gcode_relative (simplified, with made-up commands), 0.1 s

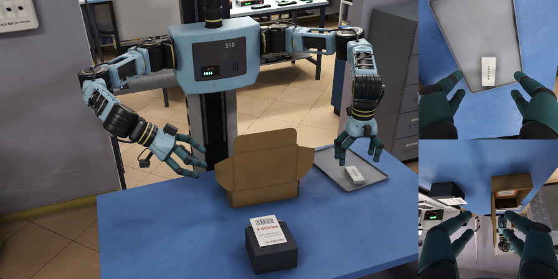R 601 -188 909, 14 78 -61, -98 18 0, 53, tips 19 -35 131, 19 35 131, -19 35 131, -19 -35 131. L 575 290 809, 0 0 -100, 14 99 0, 85, tips 19 51 131, 19 -50 131, -19 -50 131, -19 50 131. Base. Camera 1437 -310 1461, -85 16 -50, 22 97 -7

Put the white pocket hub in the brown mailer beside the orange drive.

T1 G91 G1 X0.0 Y0.0 Z0.0 A0.0 B0.0 C0.0 S53.4
T2 G91 G1 X-0.7 Y0.2 Z-11.2 A0.0 B0.0 C0.0 S62.7
T2 M100 (thumb) 0.0 -3.5 0.0
T2 M100 (index) 0.0 3.3 0.0
T2 M100 (middle) 0.0 3.0 0.0
T2 M100 (ring) 0.0 -3.3 0.0
